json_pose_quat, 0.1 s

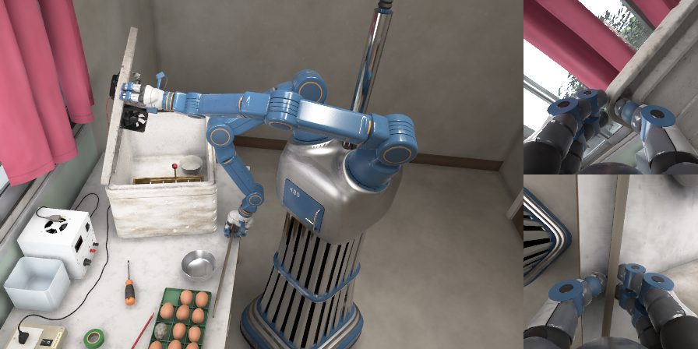R 262 -262 27, 35 -16 -92, 67 -65 36, 7, tips 0 -15 116, 15 15 118, -16 14 119. L 524 -487 659, 70 -71 8, -44 -51 -73, 7, tips 0 16 114, 15 -13 116, -15 -14 116. Camera 1001 630 1357, -53 -54 -65, -75 65 7
{"right": {"position": [0.262, -0.262, 0.027], "rotation": [0.145, 0.899, 0.392, 0.130], "gripper": 0.007, "thumb": [0.000, -0.015, 0.116], "index": [0.015, 0.015, 0.118], "middle": [-0.016, 0.014, 0.119]}, "left": {"position": [0.524, -0.487, 0.659], "rotation": [0.012, -0.468, 0.493, -0.733], "gripper": 0.007, "thumb": [0.000, 0.016, 0.114], "index": [0.015, -0.013, 0.116], "middle": [-0.015, -0.014, 0.116]}}

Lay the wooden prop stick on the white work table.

{"right": {"rotation": [0.146, 0.901, 0.388, 0.129], "gripper": 0.016, "thumb": [0.000, -0.022, 0.116], "index": [0.015, 0.020, 0.117], "middle": [-0.016, 0.021, 0.117]}, "left": {"position": [0.524, -0.487, 0.660], "gripper": 0.000, "thumb": [0.000, 0.013, 0.113], "index": [0.015, -0.011, 0.115], "middle": [-0.014, -0.012, 0.115]}}
